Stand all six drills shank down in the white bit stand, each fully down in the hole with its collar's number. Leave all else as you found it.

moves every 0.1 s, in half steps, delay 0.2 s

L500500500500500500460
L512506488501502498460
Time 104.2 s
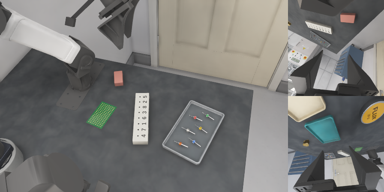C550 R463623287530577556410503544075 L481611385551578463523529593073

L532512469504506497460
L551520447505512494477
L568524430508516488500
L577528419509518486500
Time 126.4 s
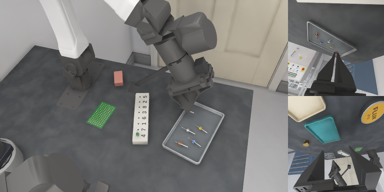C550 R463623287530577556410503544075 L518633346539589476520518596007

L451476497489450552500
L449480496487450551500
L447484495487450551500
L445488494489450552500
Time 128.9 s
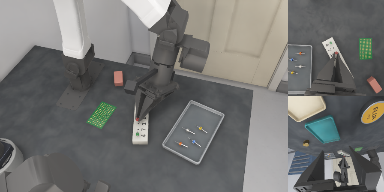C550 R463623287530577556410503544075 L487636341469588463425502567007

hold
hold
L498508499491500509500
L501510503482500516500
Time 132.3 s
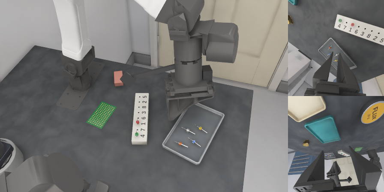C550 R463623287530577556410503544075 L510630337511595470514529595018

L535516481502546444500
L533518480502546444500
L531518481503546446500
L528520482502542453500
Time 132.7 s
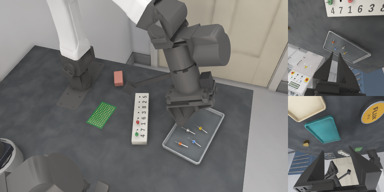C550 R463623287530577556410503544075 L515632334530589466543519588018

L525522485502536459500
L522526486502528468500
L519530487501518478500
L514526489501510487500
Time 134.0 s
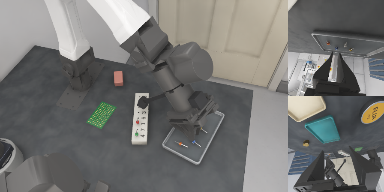C550 R463623287530577556410503544075 L522641329546578458568499573018

hold
hold
hold
L500504500502500501496
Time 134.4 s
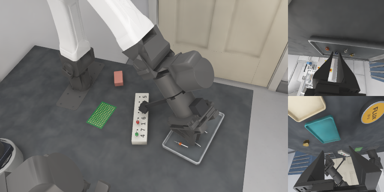C550 R463623287530577556410503544075 L523644329546578458568499573018

L500502500502500501482
L499500497
L499500497
hold
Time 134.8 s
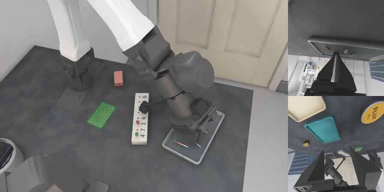C550 R463623287530577556410503544075 L523644329546579458568499573007

L500496500
L493476506504506500500
L486454511510514498500
L482444516520526494500
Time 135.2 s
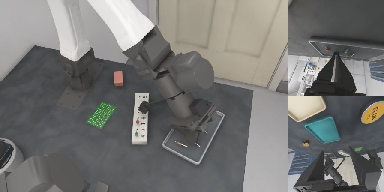C550 R463623287530577556410503544075 L523644329545579459568499573007

L477448520530538492500
L474460523539548492500
L468468527544552492500
L467472529544554492500
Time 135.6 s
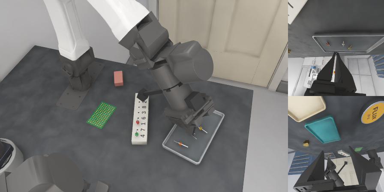C550 R463623287530577556410503544075 L519636332541583462579489560007

L466474530544556490500
L465474532544556490500
L465476532544556490500
L466476530544556490500
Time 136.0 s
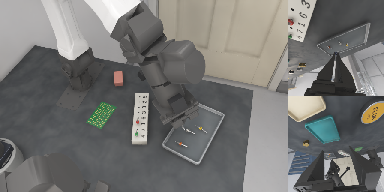C550 R463623287530577556410503544075 L513633337534590474593473527007

L468480531544556490500
L464484534544554490500
L461490537545554492500
L459494541545554492500
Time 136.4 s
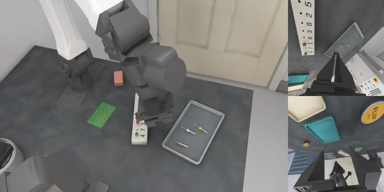C550 R463623287530577556410503544075 L507629342532594488593467488007

L461496541545556492500
L461500541546556491500
L461502541546556491500
L462504540544552490500
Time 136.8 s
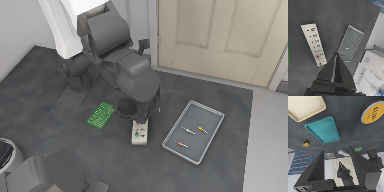C550 R463623287530577556410503544075 L500628348534594502582471450007

L464506539544550492500
L469510534538544494500
L472516531533538496500
L477526527522526495500
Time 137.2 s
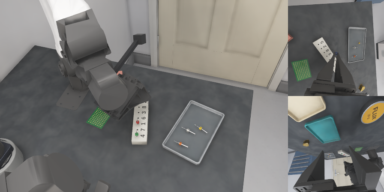C550 R463623287530577556410503544075 L494629354541590514561485422007

L480532524517516497500
L486532520513508501500
L492526516512502503500
L498516510510500502500
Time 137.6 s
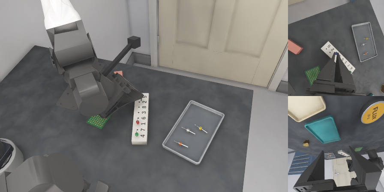C550 R463623287530577556410503544075 L490633359545587520548495413007

hold
hold
hold
L496506503502498501500
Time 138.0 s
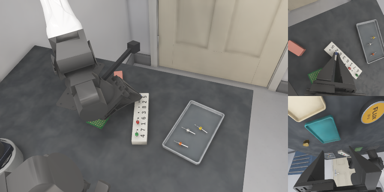C550 R463623287530577556410503544075 L490636360544587524548500412007

L494508504502496501500
L494510504504496502500
L496510505504498502500
L497510507505498503500
L497510507505498503500
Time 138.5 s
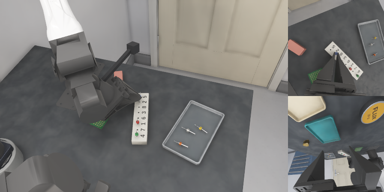C550 R463623287530577556410503544075 L489637361543587526550501413007

hold
hold
hold
hold
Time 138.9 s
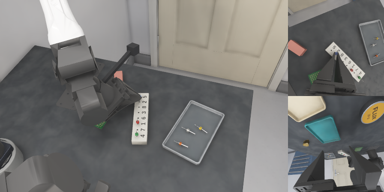C550 R463623287530577556410503544075 L489637361543586528550503414007

L495506502507500494500
L493508501511502485500
L493510501516504479500
L492512498514504480500
L494516499510502487500
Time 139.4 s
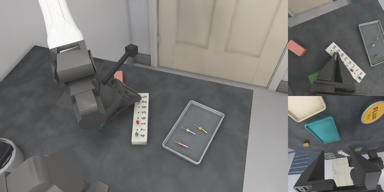C550 R463623287530577556410503544075 L489637361548582531550504413007

L494518499
L496518498
L496514498
hold
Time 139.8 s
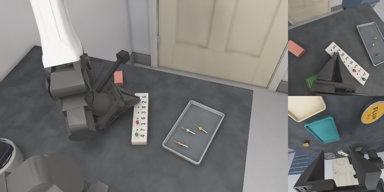C550 R463623287530577556410503544075 L489639361555575535549505413007

L496510498
hold
hold
L498510499496498503510
L496510498496498503507
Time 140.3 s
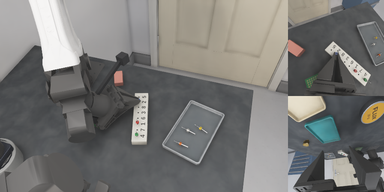C550 R463623287530577556410503544075 L489640361556575536548506413007

hold
hold
L492498498
L482478492
